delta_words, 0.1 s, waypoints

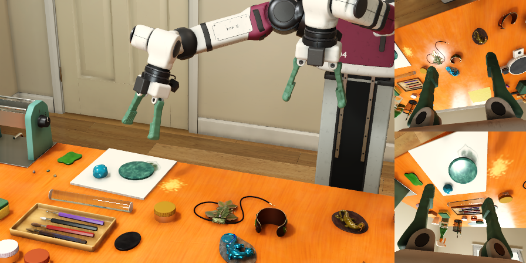R -134 655 1411, -29 93 -23, 62 0 -78, 100. L 249 502 1233, 0 100 0, 95 0 -31, 100. Camera 780, 0 43 90, 100 -1 0

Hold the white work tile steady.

R right 1 up 1 away 1 tipaway 0 L left 1
